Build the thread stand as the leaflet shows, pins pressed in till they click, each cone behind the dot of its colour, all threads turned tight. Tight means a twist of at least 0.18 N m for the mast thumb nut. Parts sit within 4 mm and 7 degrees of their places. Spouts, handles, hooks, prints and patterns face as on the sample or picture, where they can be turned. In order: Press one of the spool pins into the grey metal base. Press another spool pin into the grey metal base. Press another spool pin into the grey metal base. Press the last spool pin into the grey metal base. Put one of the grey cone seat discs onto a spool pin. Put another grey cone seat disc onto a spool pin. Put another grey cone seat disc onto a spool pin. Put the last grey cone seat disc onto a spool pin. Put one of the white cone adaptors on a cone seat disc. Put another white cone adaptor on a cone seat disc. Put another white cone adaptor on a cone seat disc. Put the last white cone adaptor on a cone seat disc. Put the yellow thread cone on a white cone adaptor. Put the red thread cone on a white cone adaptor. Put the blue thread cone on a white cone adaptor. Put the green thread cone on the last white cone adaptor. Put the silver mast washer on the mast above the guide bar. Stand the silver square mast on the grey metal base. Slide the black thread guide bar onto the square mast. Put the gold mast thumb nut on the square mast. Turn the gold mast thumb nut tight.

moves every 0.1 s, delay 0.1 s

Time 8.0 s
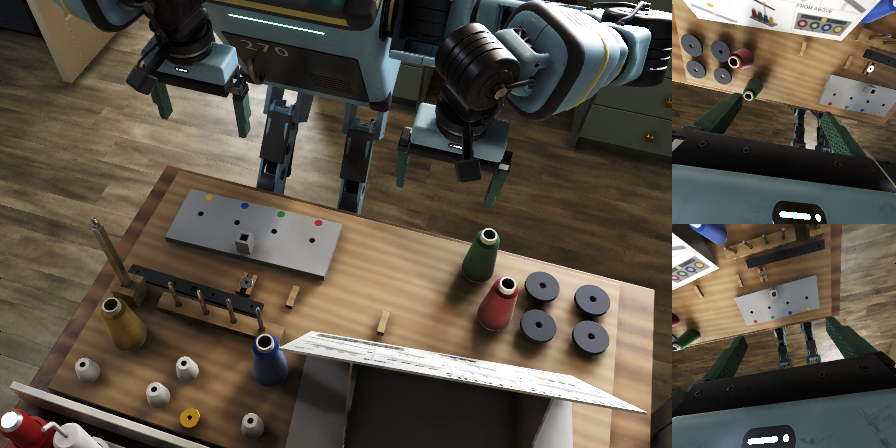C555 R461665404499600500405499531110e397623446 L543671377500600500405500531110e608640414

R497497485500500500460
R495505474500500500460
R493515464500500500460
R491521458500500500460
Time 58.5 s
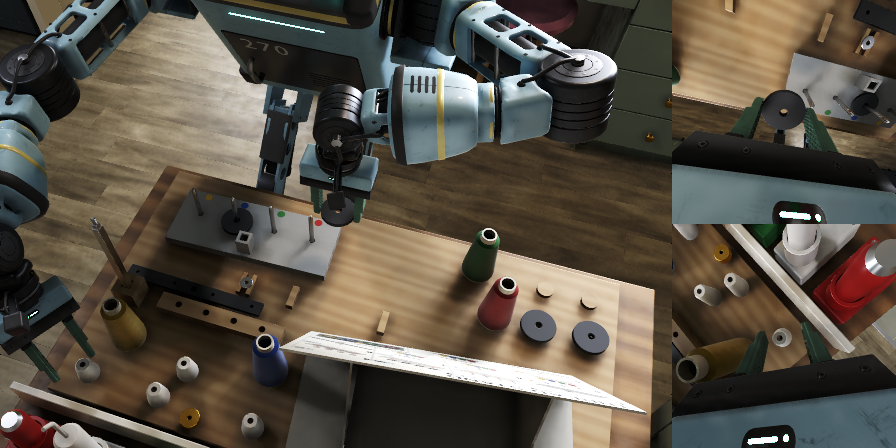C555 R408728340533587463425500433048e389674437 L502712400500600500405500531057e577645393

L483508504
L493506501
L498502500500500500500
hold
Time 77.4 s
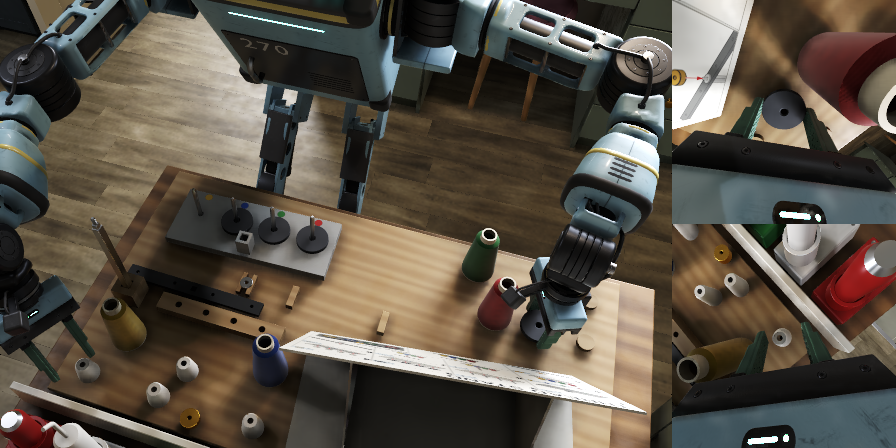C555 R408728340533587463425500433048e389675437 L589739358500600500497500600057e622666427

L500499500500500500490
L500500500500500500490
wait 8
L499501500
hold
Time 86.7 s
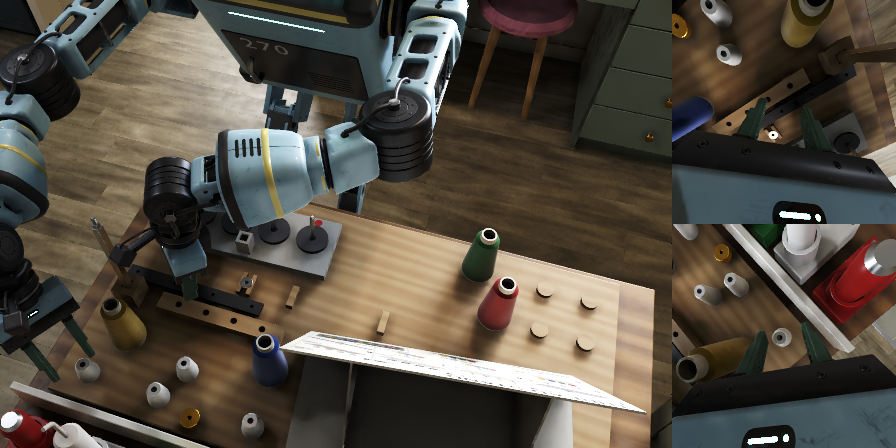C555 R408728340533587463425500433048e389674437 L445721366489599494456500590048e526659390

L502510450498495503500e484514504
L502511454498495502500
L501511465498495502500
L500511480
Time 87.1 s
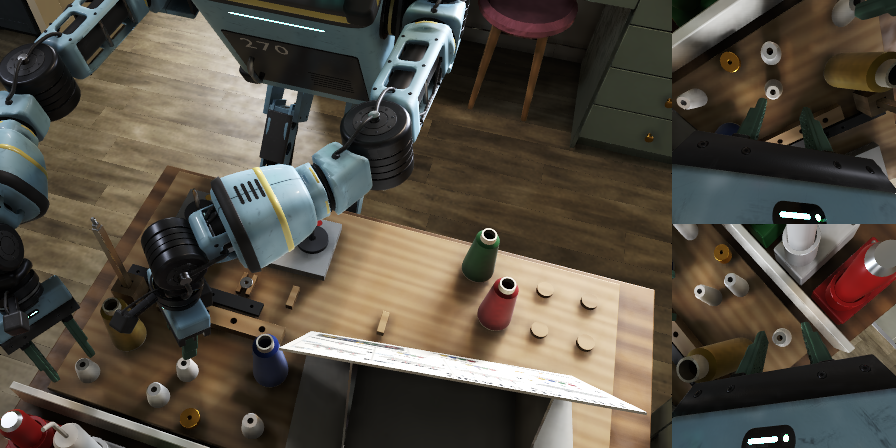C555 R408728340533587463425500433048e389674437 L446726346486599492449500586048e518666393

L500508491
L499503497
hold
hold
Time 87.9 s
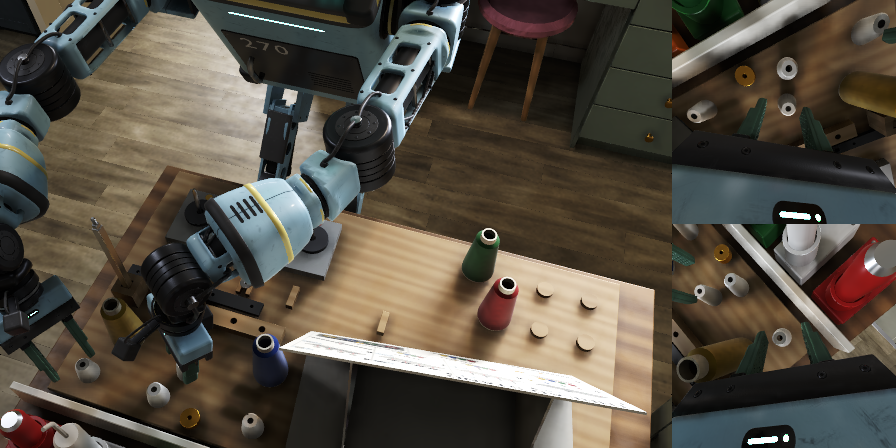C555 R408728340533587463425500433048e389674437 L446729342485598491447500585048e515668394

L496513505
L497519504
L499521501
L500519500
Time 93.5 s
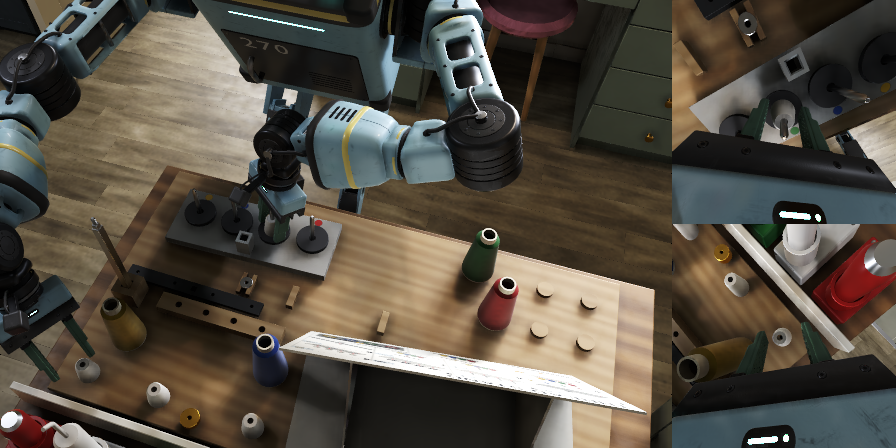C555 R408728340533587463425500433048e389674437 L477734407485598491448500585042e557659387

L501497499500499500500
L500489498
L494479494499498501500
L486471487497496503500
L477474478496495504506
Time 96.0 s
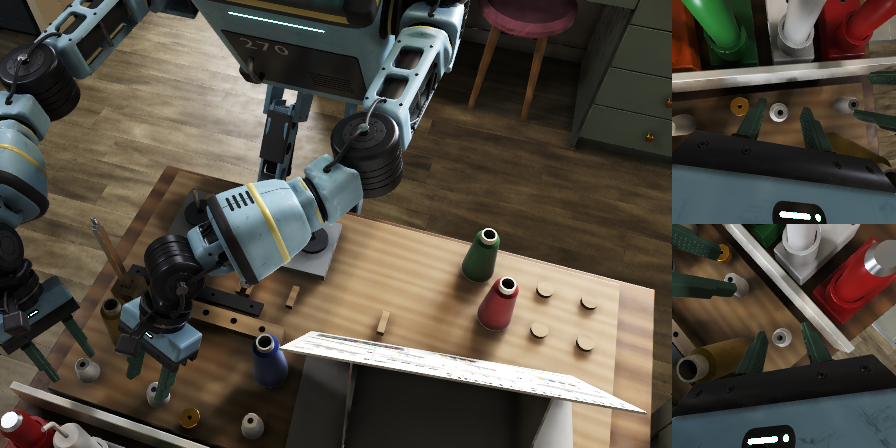C555 R408728340533587463425500433048e389674437 L434728333469587461421500562048e518670393

L502519499
L501525500
L500525500
L500518500
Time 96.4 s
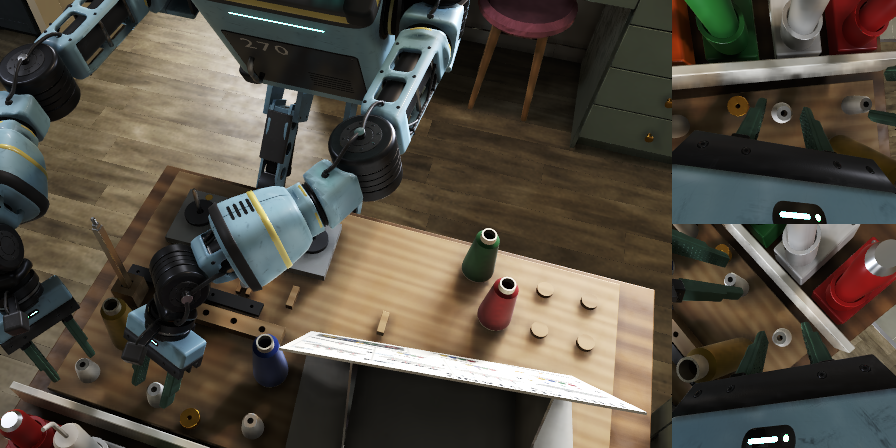C555 R408728340533587463425500433048e389675437 L435736333469587461421500562048e517675394

L500510500
L500504500
hold
hold
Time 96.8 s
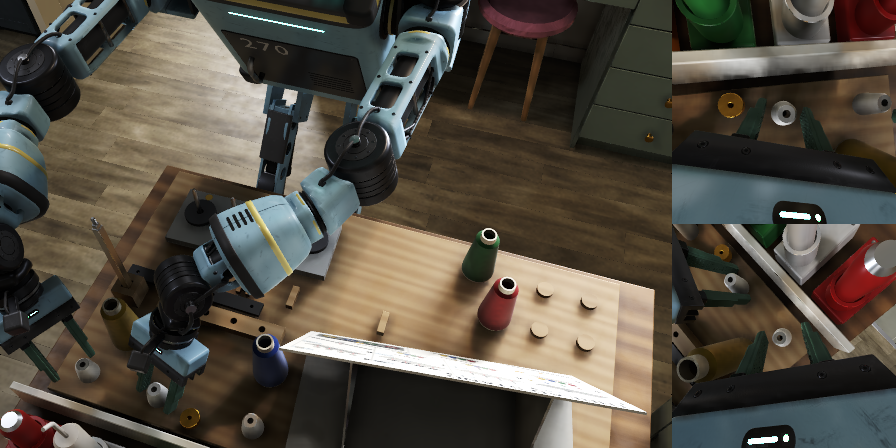C555 R408728340533587463425500433048e389674437 L435740333469587461421500562048e516676394

L500500500500500500460
L500500500500500500460
L500500500500500500460
L500500500500500500467
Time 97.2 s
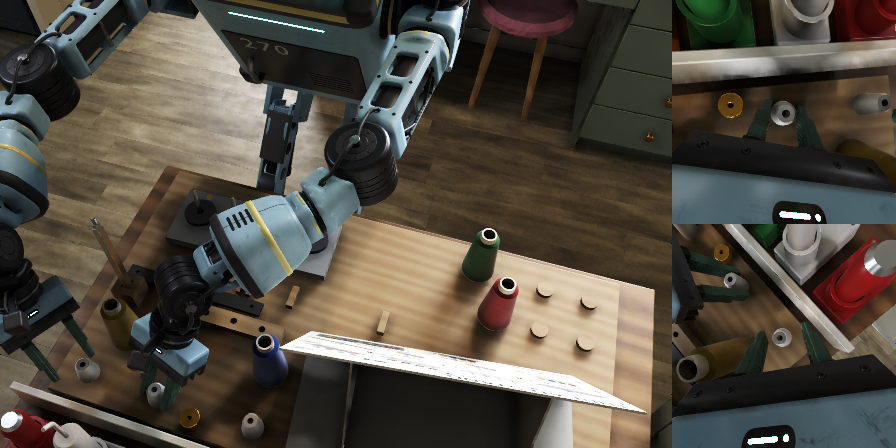C555 R408728340533587463425500433048e389674437 L435740333469587461421500562032e516676394

hold
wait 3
L501492503
L503484508
L506481520
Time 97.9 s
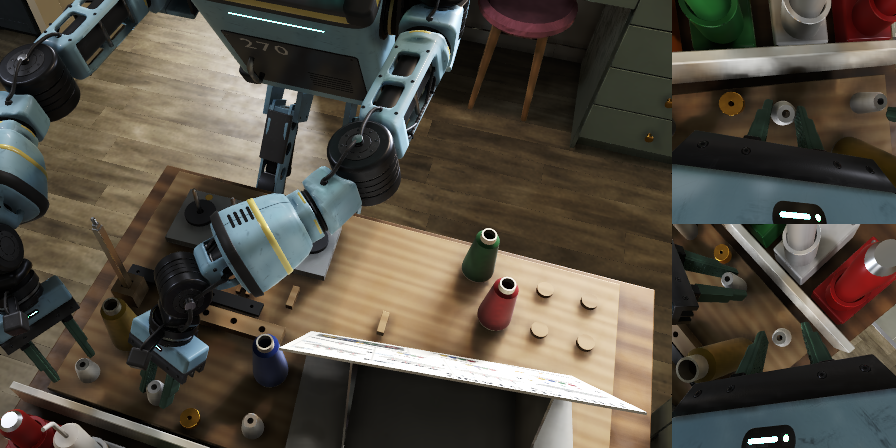C555 R408728340533587463425500433048e389674437 L435736334469586460421500562032e519674393

L509483533e530476489
L512484542501500500500
L514485548
L515486550
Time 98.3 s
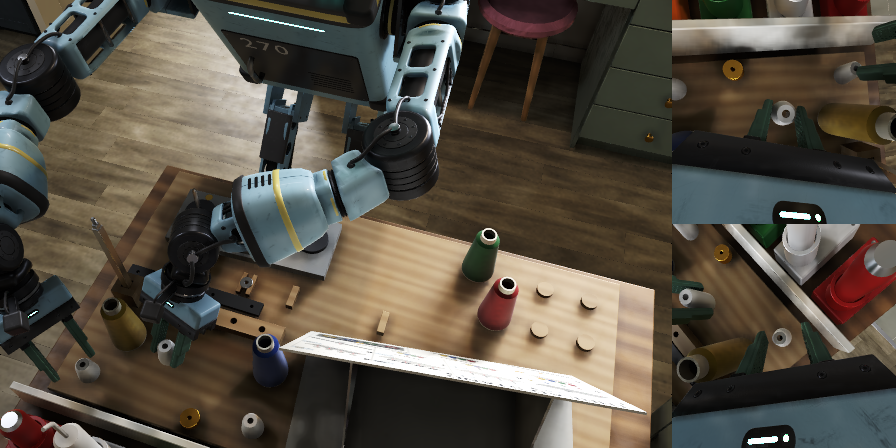C555 R408728340533587463425500433048e389674437 L440729351469586460421500561032e533664388

L515485551e522481497
L514486551e517480499
L514486551e513482500
L515486550501500499500
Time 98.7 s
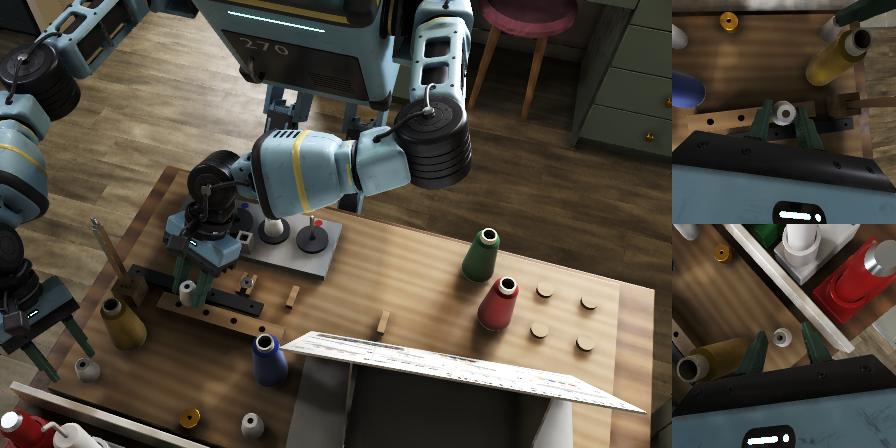C555 R408728340533587463425500433048e389674437 L448722373469586460421500561032e541656387

L515485550
L514485550
L514485550e499485502
L514486549e496486503
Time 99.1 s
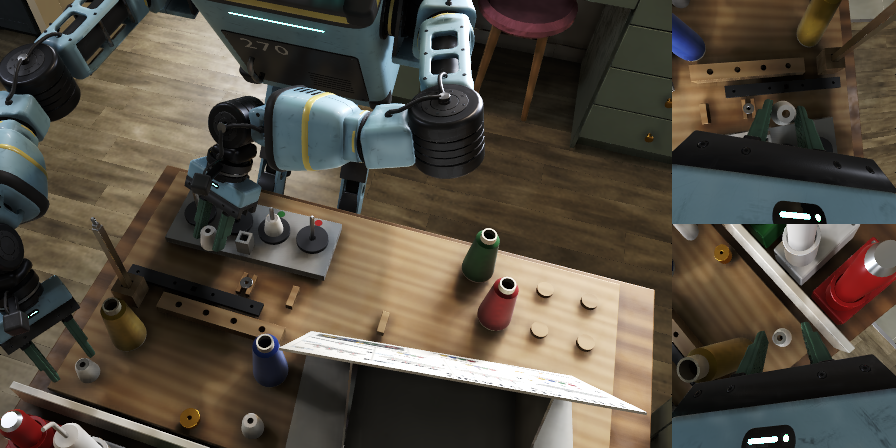C555 R408728340533587463425500433048e389674437 L455716394469586460421500561032e543651388

L513487547e493487503
L510494536e492492502
L506501524e492498501
L503504512e495502500
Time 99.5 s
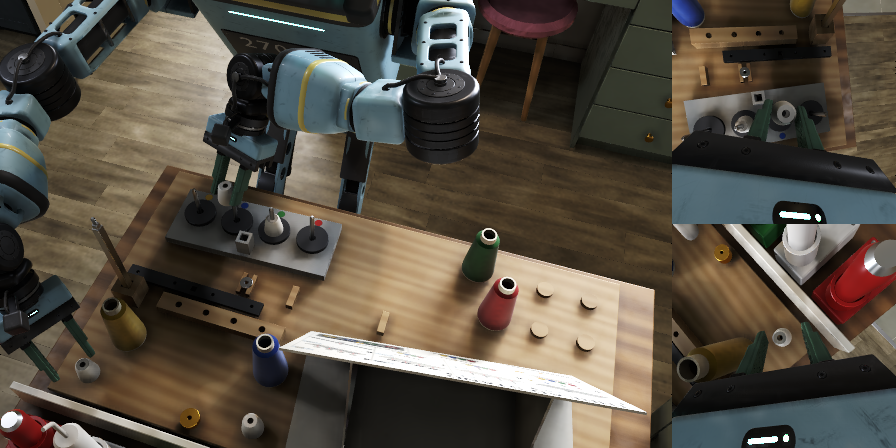C555 R408728340533587463425500433048e389675437 L460713410469586460421500561032e540647389

L501502504e498501500
hold
hold
L499504500
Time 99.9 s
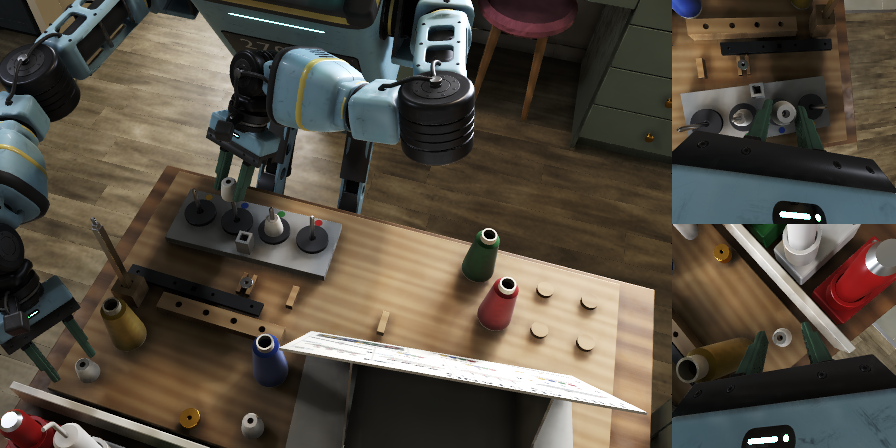C555 R408728340533587463425500433048e389675437 L460713411469586460421500561032e539648389

L499509501
L499510501
L500509500
L500510500
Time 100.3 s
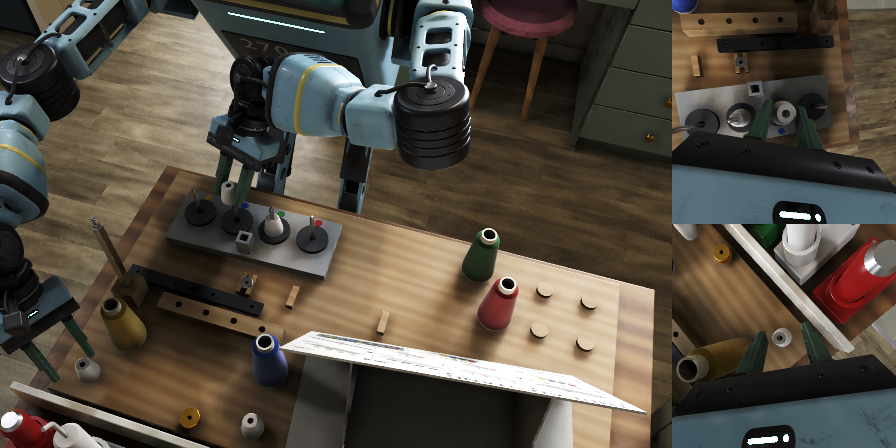C555 R408728340533587463425500433048e389675437 L460717412469586460421500561032e538650388

L500513500
L500520500
L500525499e497513498
L501526499
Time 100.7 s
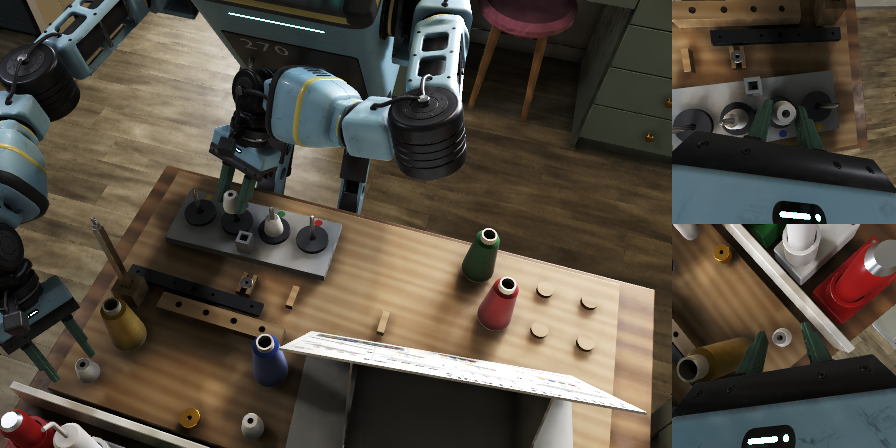C555 R408728340533587463425500433048e389675437 L460726412469586460421500562032e537656388

L501523500
L501517500
L500510500
hold
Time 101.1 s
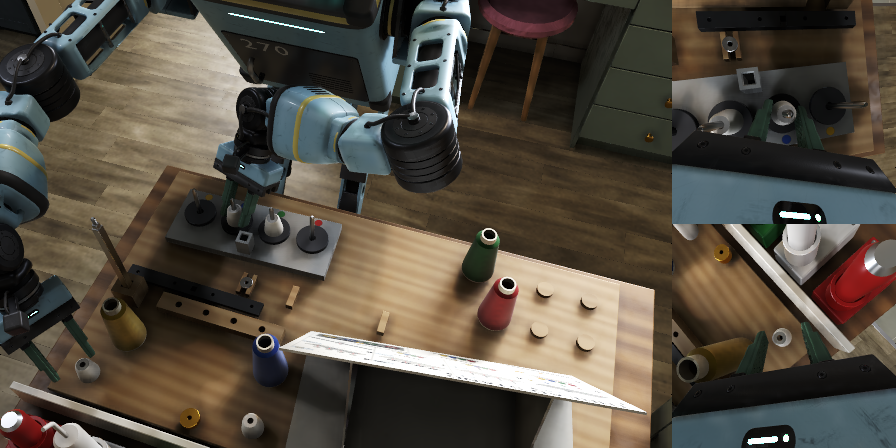C555 R408728340533587463425500433048e389675437 L460733412469586460421500561032e536661388

hold
L500501500501500499500
hold
hold
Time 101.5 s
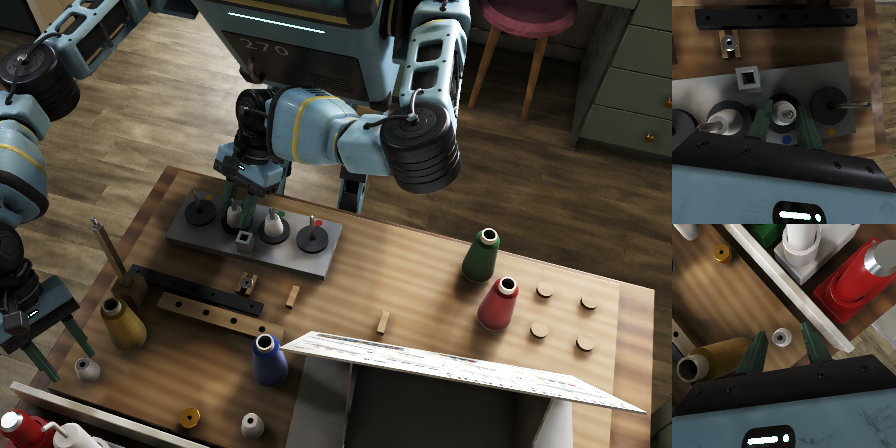C555 R408728340533587463425500433048e389675437 L460733412469587460421500561032e536661388

L500502500500500500510
hold
L500501500
hold
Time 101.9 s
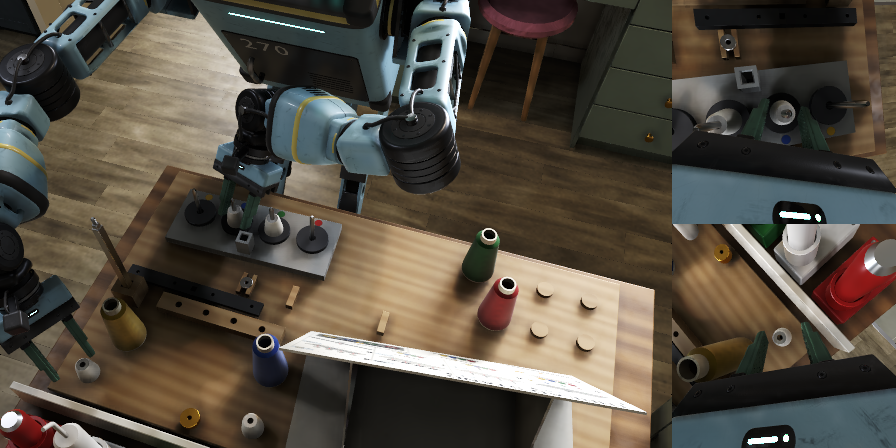C555 R408728340533587463425500433048e389675437 L460733412469586460421500562042e535661388

L501499499
L501491498
L500481497501498500500e503485501
L497469490502494500500e504478502
L493462480502491500506e506475502
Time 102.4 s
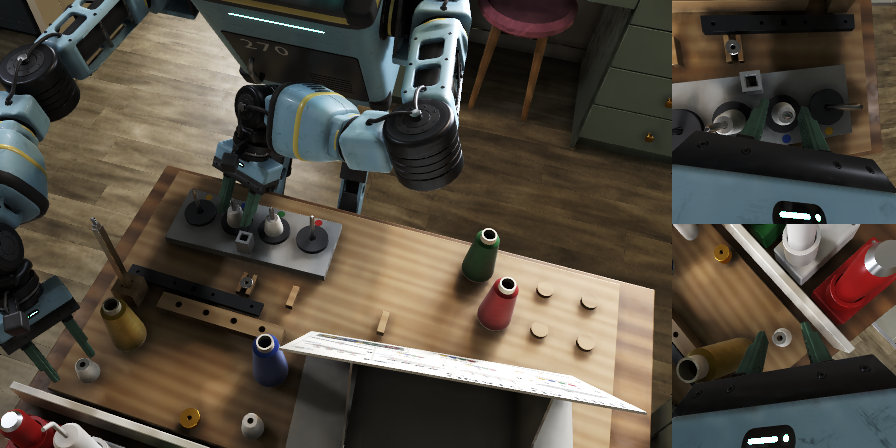C555 R408728340533587463425500433048e389674437 L460727411470587461420500560042e537655388

L489469467502489499500
L486481456503489499500
L483491450503489499500
L484500448502490499500e494504500
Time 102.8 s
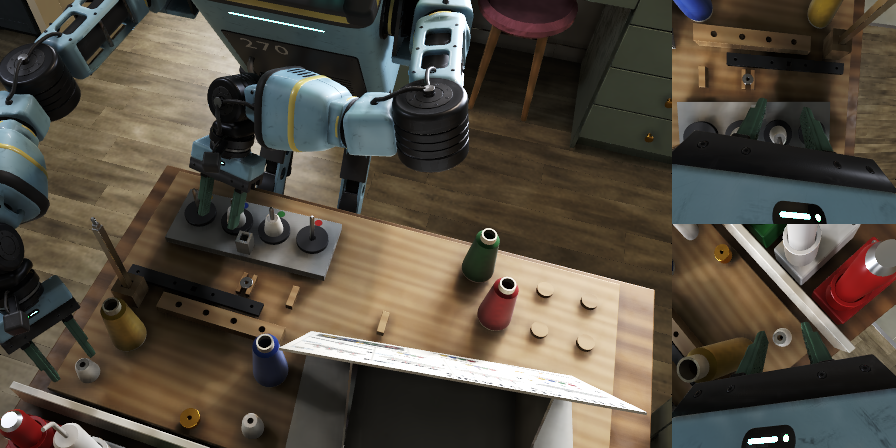C555 R408728340533587463425500433048e389674437 L454716395478589460411499545048e537651388

L486504447502491500500e492507500
L490506447502491500500e493509500
L496507447501491500500e493510500
L502507446501491500500e494509500
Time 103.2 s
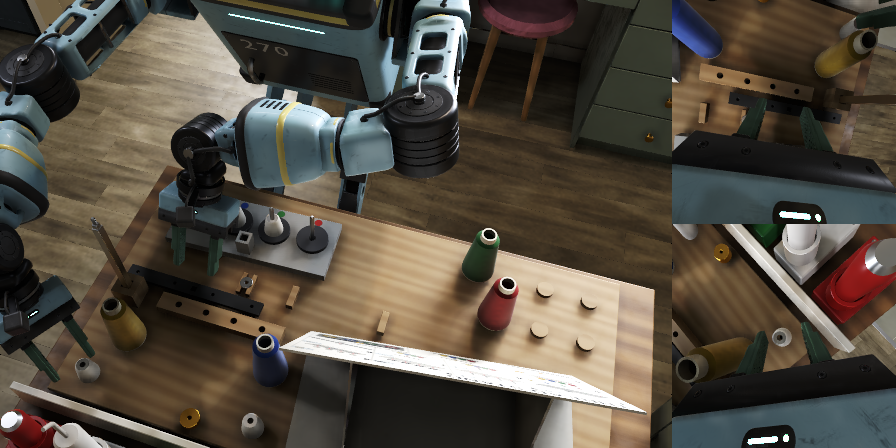C555 R408728340533587462425500433048e389674437 L448717372485591461405498532048e534655389

L510509447502491499500e497509500
L516507449501491499500
L523507451501491499500
L528508453502491500500
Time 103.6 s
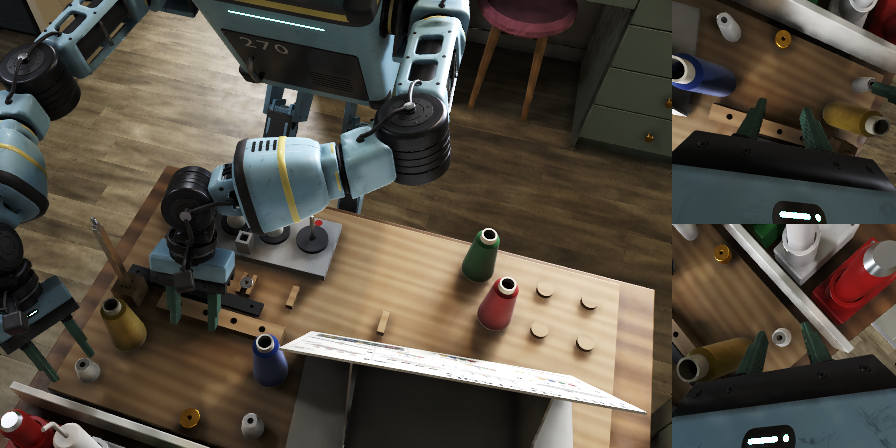C555 R408728340533587463425500433048e390674437 L455721346493592462401499517048e533659388

L531506455501491500500
L533507456501491499500
L531507459501492499500
L529508462501492500500
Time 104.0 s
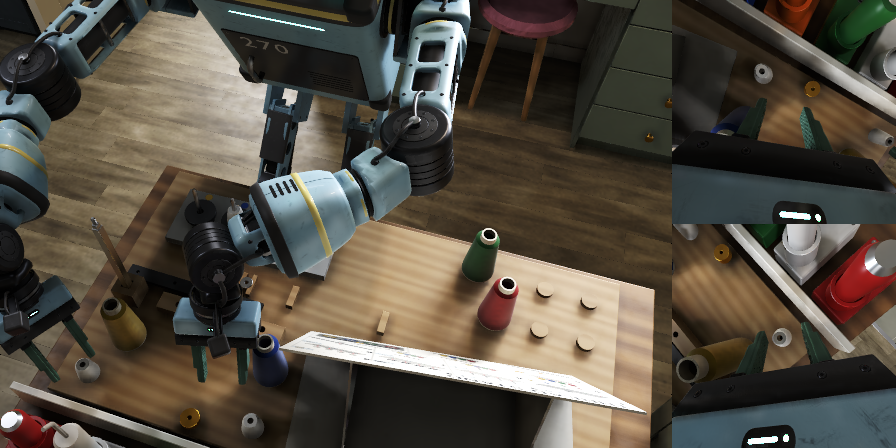C555 R408728340533587463425500433048e390674437 L466724328498593464400499505048e534664388

L520508473501494500500
L512510484501496499500
L505506493
hold
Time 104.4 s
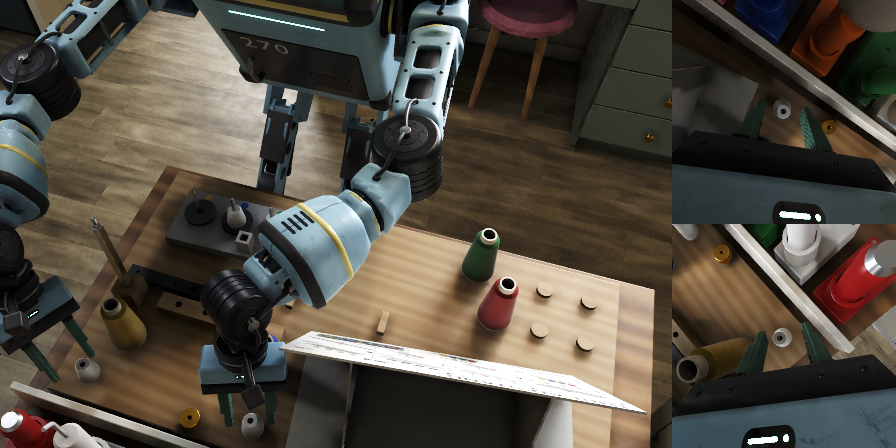C555 R408728340533587463425500433048e390674437 L474728318501594466400500497048e531668389

hold
hold
L497505502
L495512504e497503500
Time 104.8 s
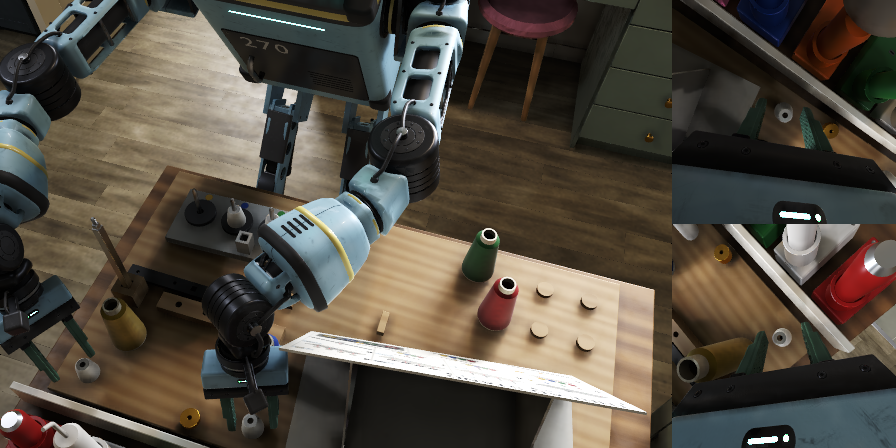C555 R408728340533587463425500433048e390674437 L474728318501594466400500497048e531668389

L496519504e498506501
L498521502
L499519500
L500516499
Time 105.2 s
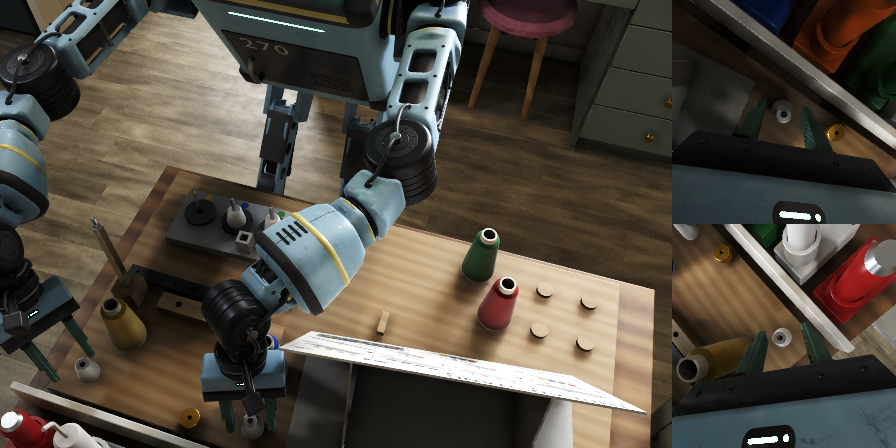C555 R408728340533587463425500433048e389674437 L473736319501594466400500497048e529672389

L500511500
L500506500
L500503500
hold
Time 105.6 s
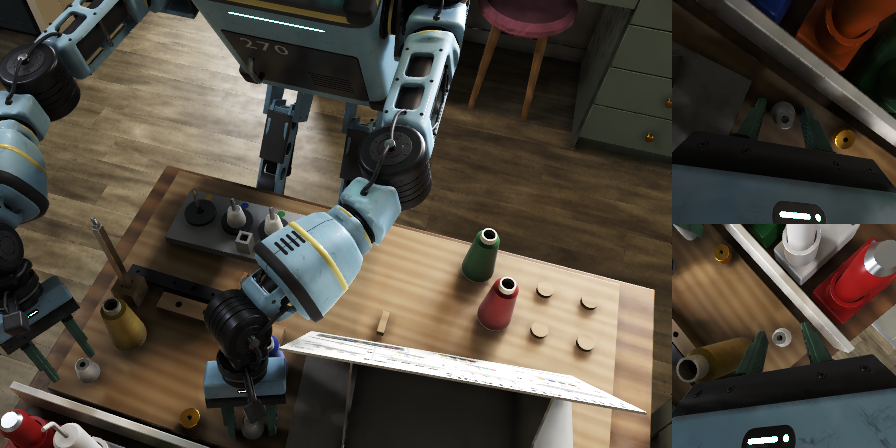C555 R408728340533587463425500433048e389674437 L473740319501594466400500497048e528674390

L500500501500500500460
L500500501500500500460
L500500500500500500460
L500500499500500500490
